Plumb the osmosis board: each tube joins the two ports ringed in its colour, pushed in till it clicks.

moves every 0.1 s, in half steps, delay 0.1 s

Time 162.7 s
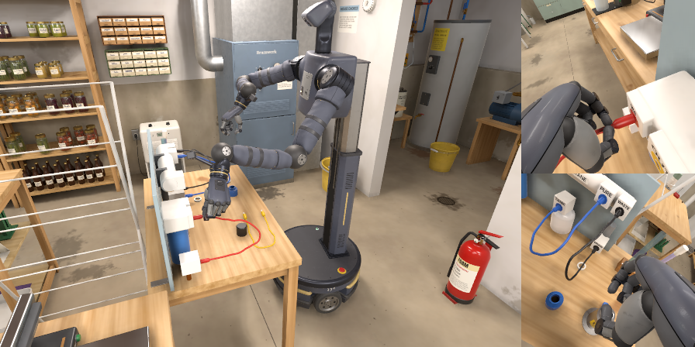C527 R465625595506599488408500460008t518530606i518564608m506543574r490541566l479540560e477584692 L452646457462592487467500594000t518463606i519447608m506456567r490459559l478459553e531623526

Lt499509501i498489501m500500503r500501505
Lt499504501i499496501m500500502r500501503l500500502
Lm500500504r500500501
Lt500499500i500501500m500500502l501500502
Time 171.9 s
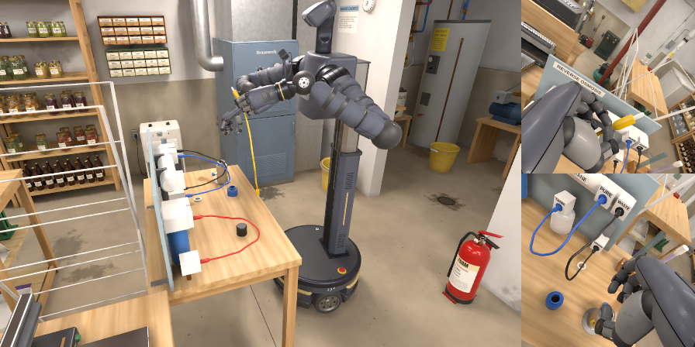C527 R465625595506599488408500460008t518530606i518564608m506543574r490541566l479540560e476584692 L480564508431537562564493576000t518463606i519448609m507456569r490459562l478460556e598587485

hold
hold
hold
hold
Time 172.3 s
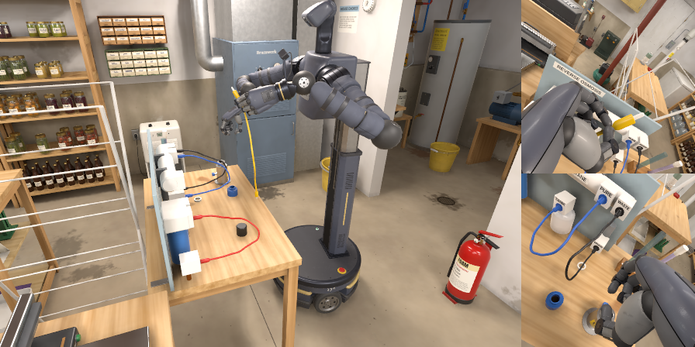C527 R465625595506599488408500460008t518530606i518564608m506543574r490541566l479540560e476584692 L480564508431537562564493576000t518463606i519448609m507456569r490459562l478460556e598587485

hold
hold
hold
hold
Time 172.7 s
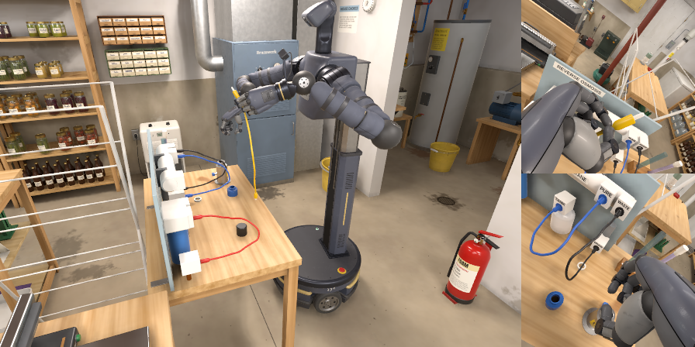C527 R465625595506599488408500460008t518530606i518564608m506543574r490541566l479540560e476584692 L480564508431537562564493576000t518463606i519448609m507456569r490459562l478460556e598587485

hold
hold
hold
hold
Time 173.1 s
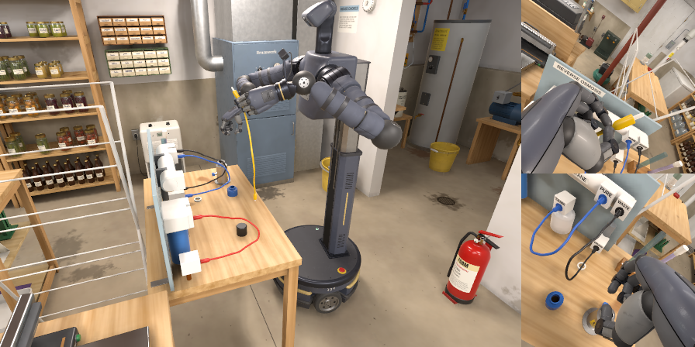C527 R465625595506599488408500460008t518530606i518564608m506543574r490541566l479540560e476584692 L480564508431537562564493576000t518463606i519448609m507456569r490459562l478460556e598587485

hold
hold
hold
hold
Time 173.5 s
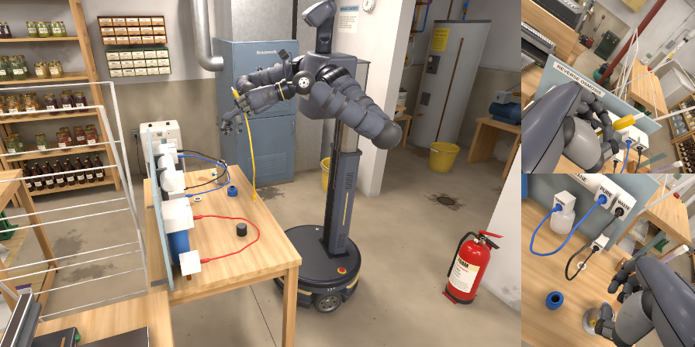C527 R465625595506599488408500460008t518530606i518564608m506543574r490541566l479540560e476584692 L480564508431537562564493576000t518463606i519448609m507456569r490459562l478460556e598587485

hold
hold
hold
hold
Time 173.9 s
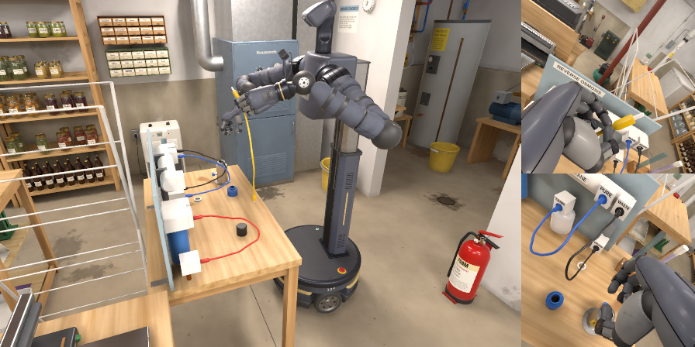C527 R465625595506599488408500460008t518530606i518564608m506543574r490541566l479540560e476584692 L480564508431537562564493576000t518463606i519448609m507456569r490459562l478460556e598587485

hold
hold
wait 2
L499500498500498500500
L498502497500496503500
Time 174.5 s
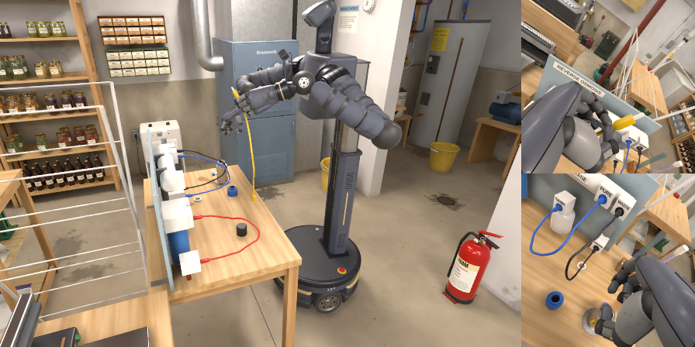C527 R465625595506599488408500460008t518530606i518564608m506543574r490541566l479540560e476584692 L480564508430537561564493577000t518463606i519448609m507456569r490459562l478460556e598586485

L494502492497496505500
L492504486496494508500
L488506481496490508500
L484508477495486509500
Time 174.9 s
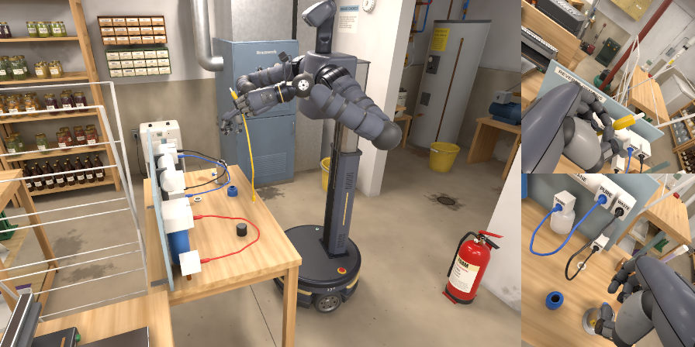C527 R465625595506599488408500460008t518530606i518564608m506543574r490541566l479540560e476584692 L478565505426535557560498580000t518463606i519448609m507456569r490459562l478460556e598588486

L481508472493482511500
L475508468496478511500
L470510468497474510500
L467510467496470508500
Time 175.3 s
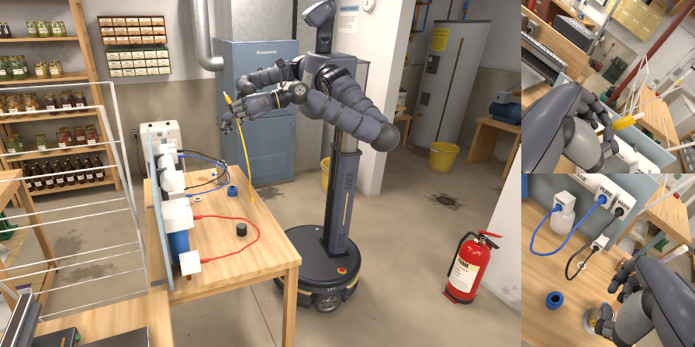C527 R465625595506599488408500460008t518530606i518564608m506543574r490541566l479540560e476584692 L472567497415531543547505588000t518463606i519448609m507456569r490459562l478460556e596589485

L464512467495466507500
L465512469498462504500
L470512475501464502500
L474514480503466500500
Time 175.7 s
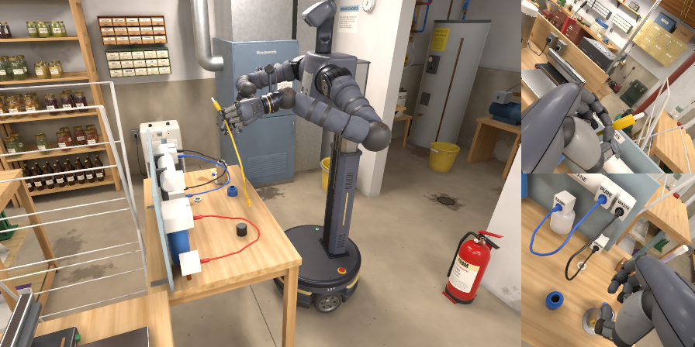C527 R465625595506599488408500460008t518530606i518564608m506543574r490541566l479540560e476584692 L464570490406528520522507597000t518463606i519448609m507456569r490459562l478460556e587586482

L478520482503466498500e446492489
L479532483505464493500e429542507
L479546489507464489500
L482556494509466483500
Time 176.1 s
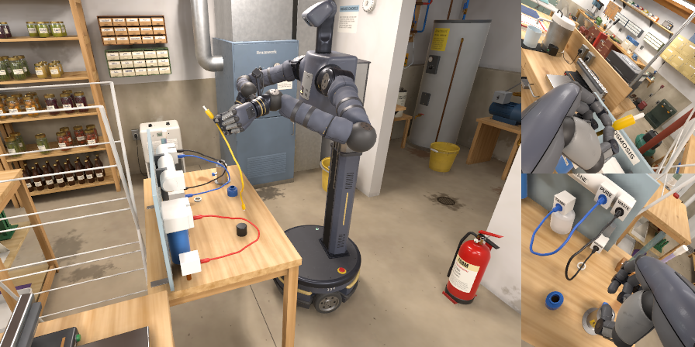C527 R465625595506599488408500460008t518530606i518564608m506543574r490541566l479540560e476584692 L460577485405532495496503600000t518463606i519448609m507456569r490459562l478460556e572591483

L491564495510468477500
L499574496510472474500
L505586496510474474500e462532522
L511598494511480469500e476524518
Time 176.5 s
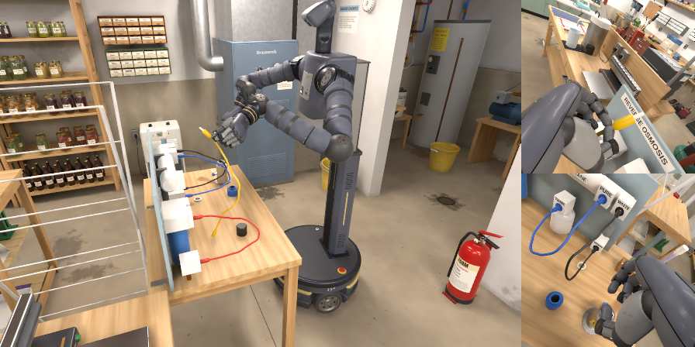C527 R465625595506599488408500460008t518530606i518564608m506543574r490541566l479540560e476584692 L459593483416549478475499597000t518463606i519448609m507456569r490459562l478460556e560601488

L514608492511486466500e490522516
L518616491513490462500e499520511
L520618490514494459500e500516510
L515612486512498457500e493510508
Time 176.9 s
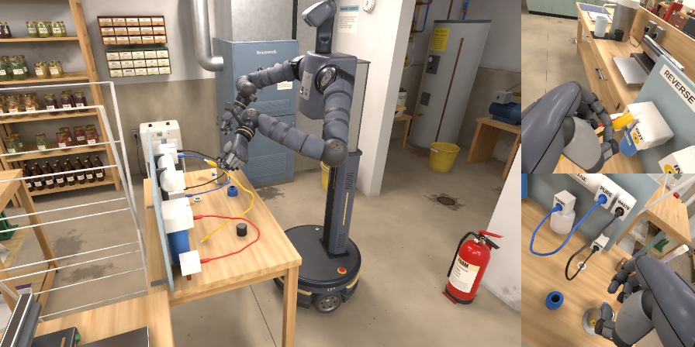C527 R465625595506599488408500460008t518530606i518564608m506543574r490541566l479540560e477584692 L463619481435572478466498594000t518463606i519448609m507456569r490459562l478460556e559605491

L506606485514500459500e482506509
L492592483513498465500m500500501e467508513
L480578485511498469500r500500501
L473558485509500473500l501500501
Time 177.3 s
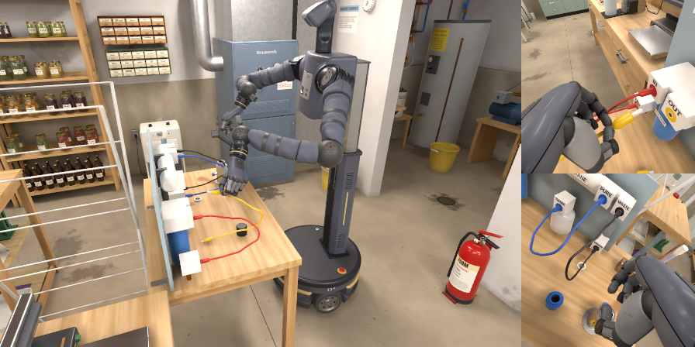C527 R465625595506599488408500460008t518530606i518564608m506543574r490541566l479540560e477584692 L463641478458589485465499594000t518463606i519448609m507456570r490459562l478460556e553607494

L473540488507500479500
L478524492504498489500
L486512495501498494500
L496504498500500497500
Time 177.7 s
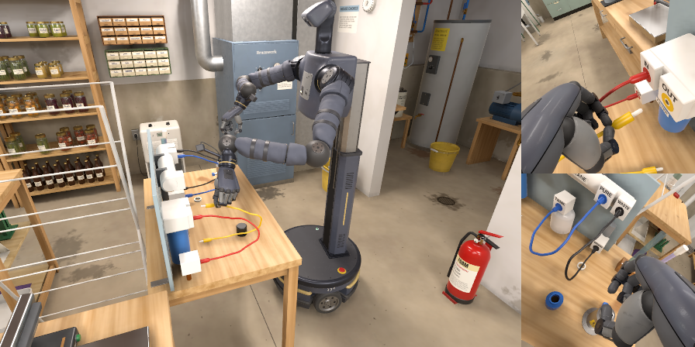C527 R465625595506599488408500460008t518530606i518564608m506543574r490541566l479540560e477584692 L458647476468594488465500593000t518463606i519448609m507456570r490459563l479460557e545608498

Lr500500499l500500499
L500500500
Lm500500499
hold
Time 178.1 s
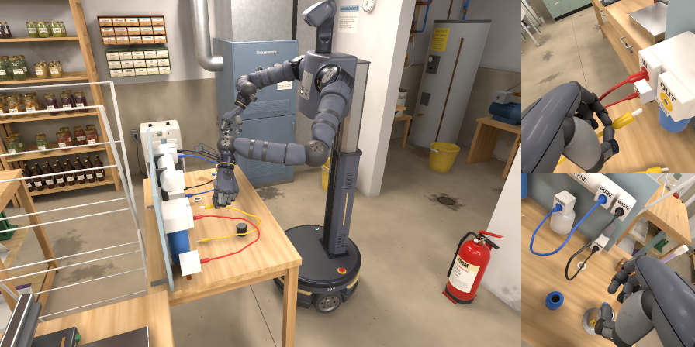C527 R465625595506599488408500460008t518530606i518564608m506543574r490541566l479540560e477584692 L458648476468594488465500594000t518463606i519448609m507456570r490460562l479460556e545608498

hold
L495496497502504499500
L489494493502506496500
L481492489503510490500
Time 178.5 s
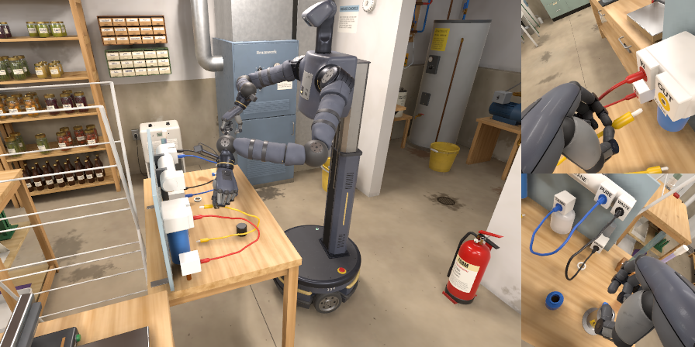C527 R465625595506599488408500460008t518530606i518564608m506543574r490541566l479540560e477584692 L457647475469594489467500594000t518463606i519448609m507456569r490460562l479460556e544608498

L473492488505514486500
L473492488504514489500
L477494490502510493500
L481496492
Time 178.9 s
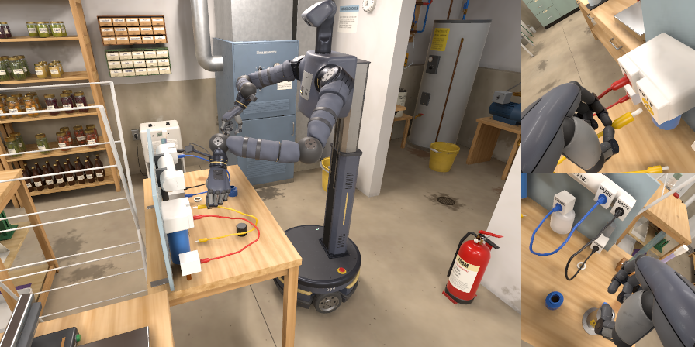C527 R465625595506599488408500460008t518530606i518564608m506543574r490541566l479540560e476584692 L452646473476597494476500597000t518463606i519448609m507456569r490460562l479460556e538605499

L485498494
L489500496
L493500498
L494500499500500500500
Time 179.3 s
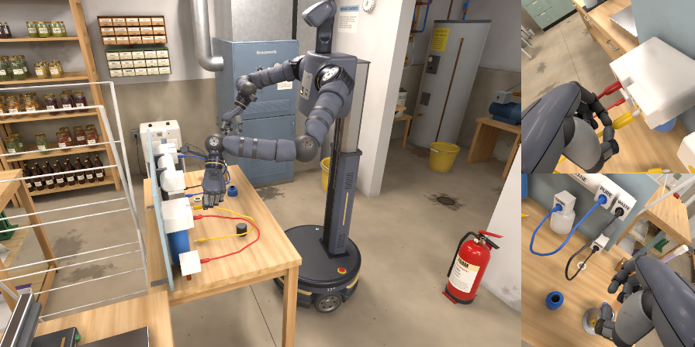C527 R465625595506599488408500460008t518530606i518564608m506543574r490541566l479540560e476584692 L450646472476597494476500597000t518463606i519448609m507456569r490460562l479460556e536604500

hold
hold
L496500498498496507500m500500501
L494500499495492517500l500500501
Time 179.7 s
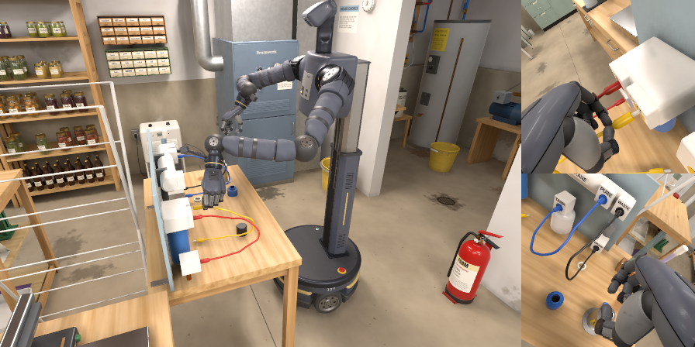C527 R465625595506599488408500460008t518530606i518564608m506543574r490541566l479540560e476584692 L450646472475597494475500597000t518463606i519448609m507456569r490460562l479460556e536605500

L494500499493488523500r500500501
L492500499493488523500
L485500497495492514500
L474498495498496507500t500495497i501505496l501500500
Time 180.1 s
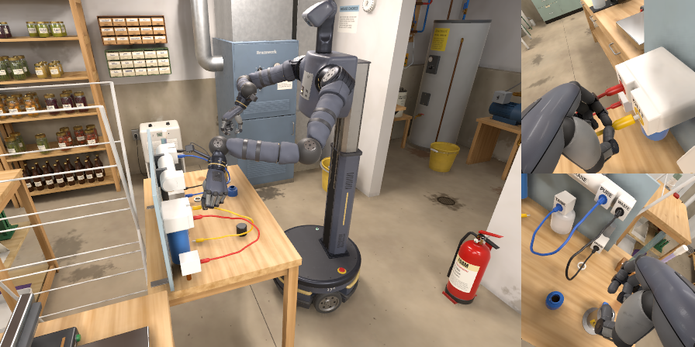C527 R465625595506599488408500460008t518530606i518564608m506543574r490541566l479540560e476584692 L448646472463592487468500595000t518463606i519448609m507456570r490460563l478460557e538607501

L468496495t500495498i501505497e473488508
L461494492i501506497
L460498491t500494498i501507497r500500499
L463500491t500495498i501506497
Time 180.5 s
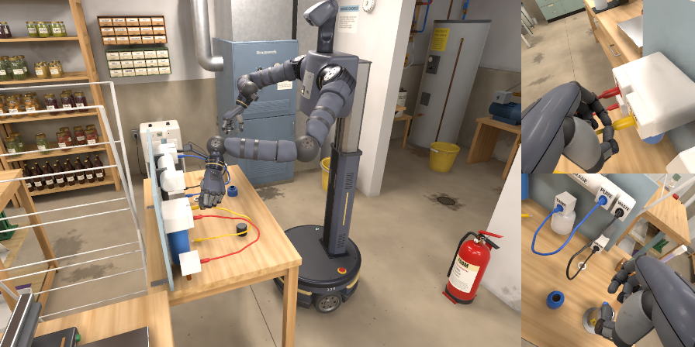C527 R466624596505599488408500460008t518530606i518564608m506543574r490541566l479540560e477584692 L447645471463592486466500594000t518462606i519448608m507456570r490460563l479460557e536606502

L464502490t500496499i501505498
R489506496
L477504493
L486504495
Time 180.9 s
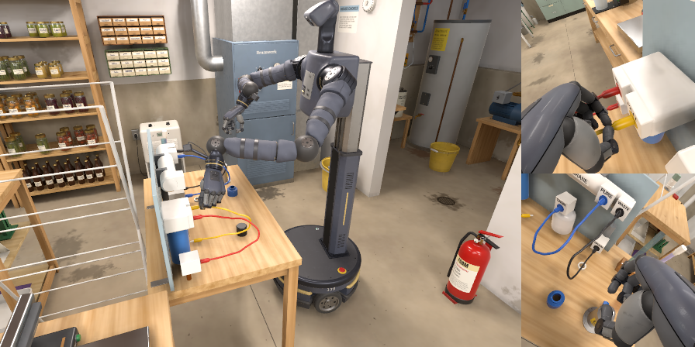C527 R466624596505599488408500460008t518530606i518564608m506543574r490541566l479540560e477584692 L447645471462591486467500594000t518462606i519448608m507456570r490460562l479460557e536606502

L496506498
R492504496 L503506500
L503506500t500496498r500500501
L502504499
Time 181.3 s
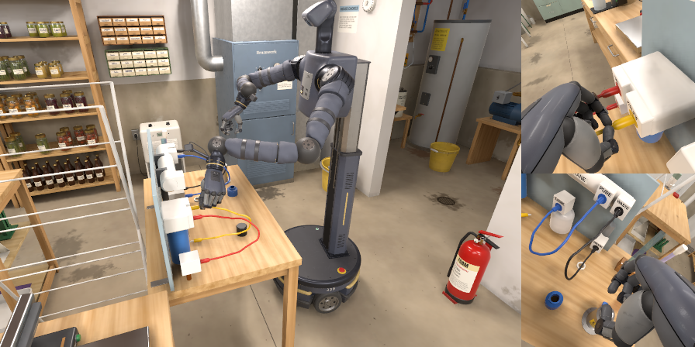C527 R464625596506599488408500460008t518530606i518564608m506543574r490541566l479540560e477584692 L447645472461591487467500595000t518462606i519448608m507456570r490460562l479460557e538607501

R502500499 L502504499
R500500497 L503504498
hold
Lt500498498i500500498m499500501l500500501
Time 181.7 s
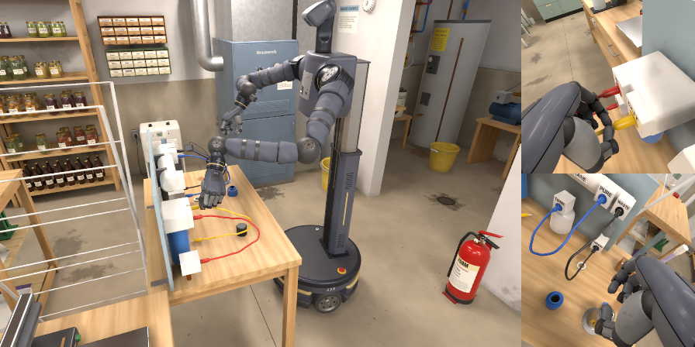C527 R464625595506599488408500460008t518530606i518564608m506543574r490541566l479540560e477584692 L447646471461591487468500595000t518463606i519449608m507456570r490460563l479460557e538606501

Lt500503499i499493499m499500502r500500502l500500502
L503504500t499507500i498488500
L503502500t499507501m500500502r500500502
R501498502 Lm500500502l500501501
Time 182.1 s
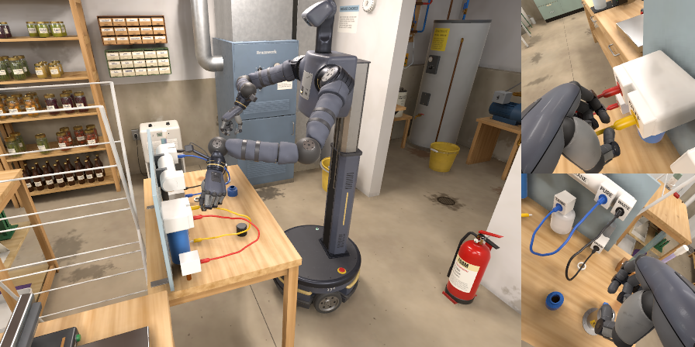C527 R465625595506599488408500460008t518530606i518564608m506543574r490541566l479540560e477584692 L447646471462591487467500594006t517468606i518438608m506456572r490460565l479460559e538607501

R500500503 L498498501r500500501
R500500503
Lm500500501
hold
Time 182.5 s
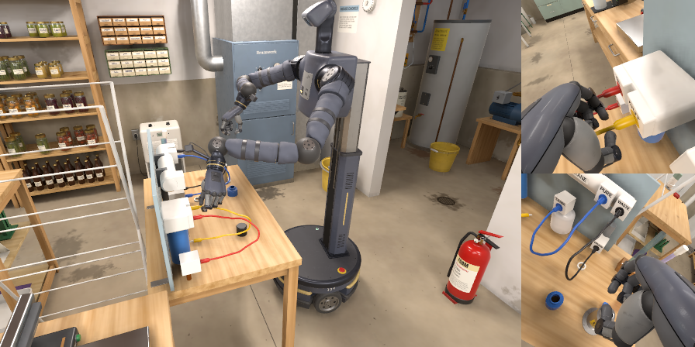C527 R465625595506599488408500460008t518530606i518564608m506543574r490541566l479540560e477584692 L447646471462591487467500594008t518470607i518436608m506456574r490460566l478461559e538607501

hold
L504494502
L505488503
L509476505
L513466510500502500500
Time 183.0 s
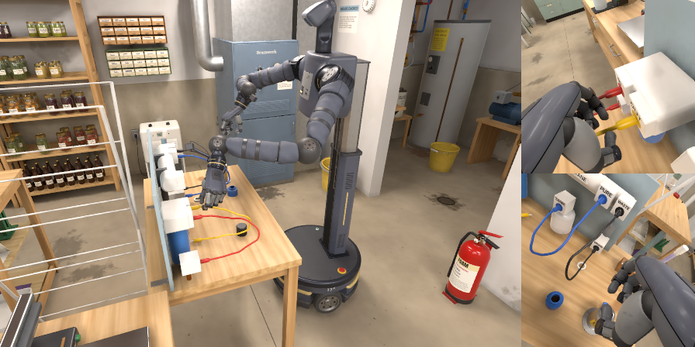C527 R465625595506599488408500460008t518530606i518564608m506543574r490541566l479540560e477584692 L448643472461591487467500594008t518470607i518436608m506456574r490460566l478461559e539606500

L513472530499508498500
L509488551496514498500
L500524568495518497500e509514505
L492558575495522494500
